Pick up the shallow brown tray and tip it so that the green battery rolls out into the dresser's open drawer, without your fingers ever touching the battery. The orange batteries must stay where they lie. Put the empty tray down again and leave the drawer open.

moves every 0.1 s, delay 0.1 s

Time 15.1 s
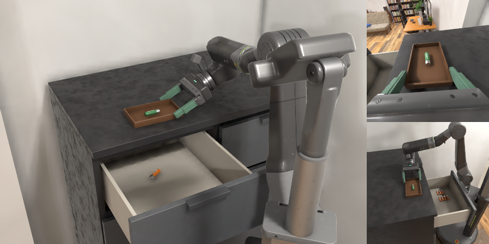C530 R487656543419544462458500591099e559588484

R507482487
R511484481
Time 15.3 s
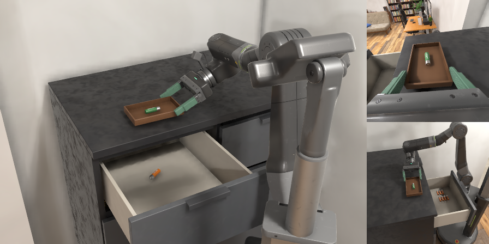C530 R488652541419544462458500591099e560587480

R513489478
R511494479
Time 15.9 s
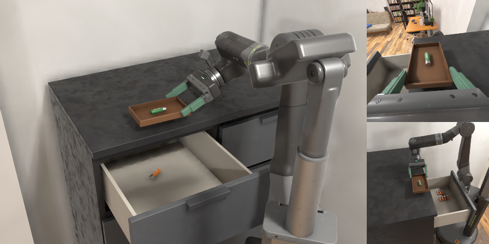C530 R492650533419544462458500591099e563585472

R507493486502498496500
R513487473505496491500
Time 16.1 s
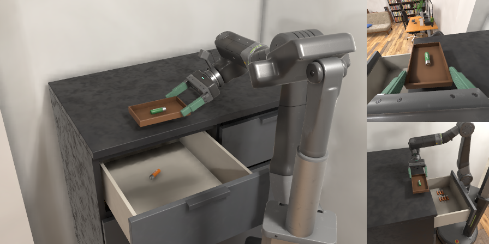C530 R493649531420546461456500590099e564585470

R514482466507494488500
R513481468508493487500
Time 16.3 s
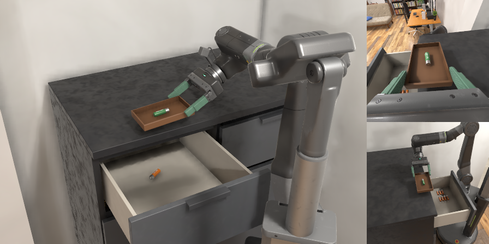C530 R496645524427555461453500588099e567584461

R510482471508491486500
R509483471508490487500
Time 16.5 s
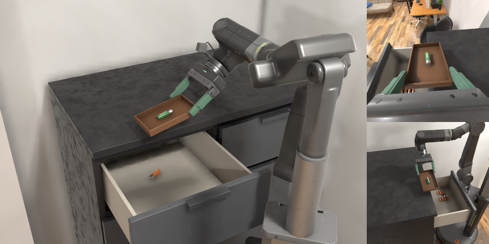C530 R498641517436565460447499585099e570584455

R507483471508490488500
R505483470509490488500
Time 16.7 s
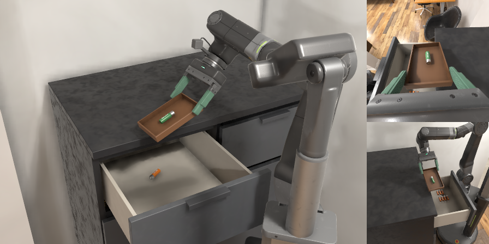C530 R500638511445574460441500581099e572584450

R503486471509490488500
R502490473510490489500
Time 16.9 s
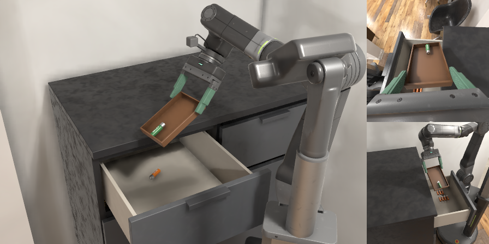C530 R500635505456581462435500576099e576584447

R499495477510491489500
R496500479511493489500
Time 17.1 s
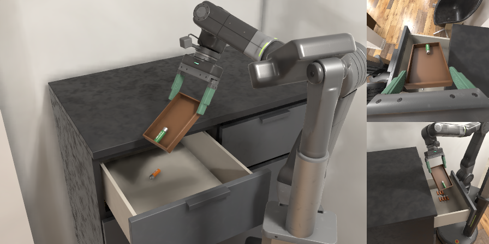C530 R500633499466588466430500571099e578584446

R493506484512495489500
R491511488512496489500
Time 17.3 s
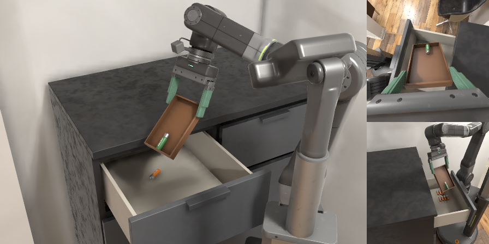C530 R498635496475593474427500568099e580584447

R490517489512498489500
R489521488513499488500
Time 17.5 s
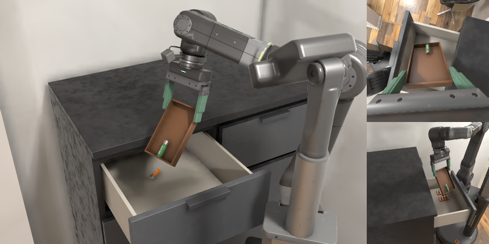C530 R496638493484597482426500567099e580584449

R489524487514500488500
R488527487513500489500
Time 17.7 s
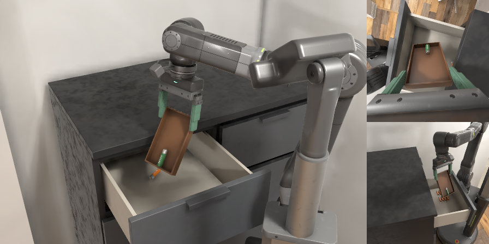C530 R493644490494600493426500567099e579584451

R488530487513500489500
R489531486513500488500
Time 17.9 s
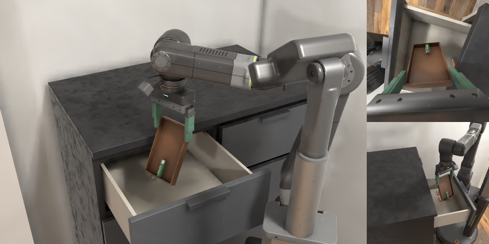C530 R491650488502600503426500567099e575584453

R488531486513500488500
R488530486513500488500
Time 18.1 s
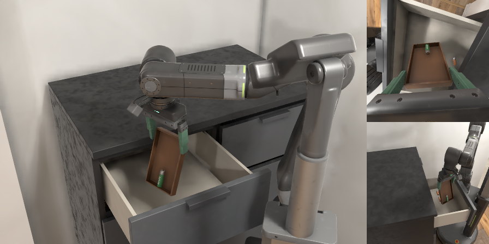C530 R488657485512598513426500567099e569584454

R488529485513500488500
R488527485513500488500
